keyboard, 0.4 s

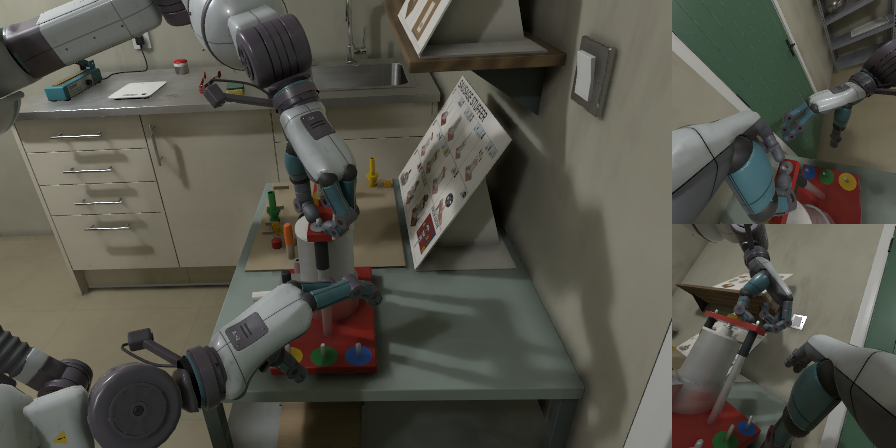R -34 445 481, 55 67 49, 64 -72 26, 119, tips 21 -14 152, 30 130 154, 6 130 154. L -35 354 593, 1 100 0, -62 0 78, 10, tips 24 -34 133, 27 -76 134, 9 -54 85. Base. Camera 1419, -3 51 86, 100 6 0

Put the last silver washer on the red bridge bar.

L> a5 r1 w6 x1 thumb 0 -2 0 index 0 -3 0 middle 0 0 4
